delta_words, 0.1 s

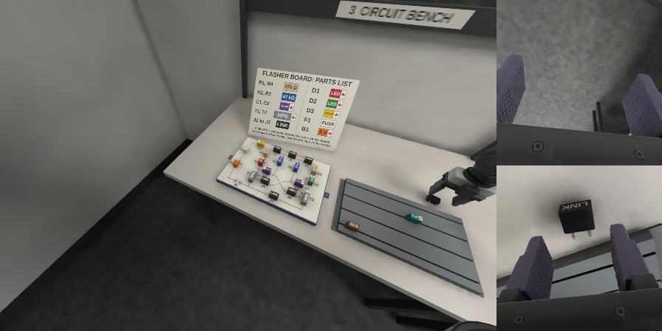R 684 516 275, 0 100 0, 75 0 -66, 55. L -564 290 66, 0 100 0, 43 0 90, 94. Base. Head -25 52. Camera 553, 0 79 62, 100 0 0

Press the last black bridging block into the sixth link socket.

R right 1 down 8 away 1 close 8 L right 0 B500500500
